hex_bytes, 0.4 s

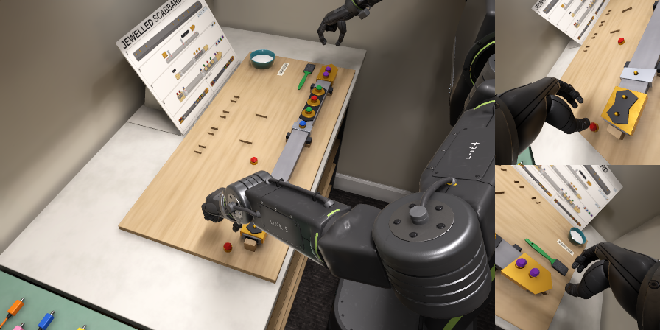R 244 619 1138, 0 100 0, -93 0 36, 28, tips 12 19 104, 20 59 105, 6 60 105, -9 34 55, -18 33 50. L -57 655 482, 0 100 1, 64 0 -77, 28, tips 13 -19 104, 20 -60 105, 5 -59 105, -8 -34 55, -18 -33 50. Base. Camera 744, -2 71 70, 100 3 0

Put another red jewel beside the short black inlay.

800800800800800800A5980080080080080080080080080080080080080080080079A8278CA7FE80080FA7C800800800800800800800800800800800800800800800800800800
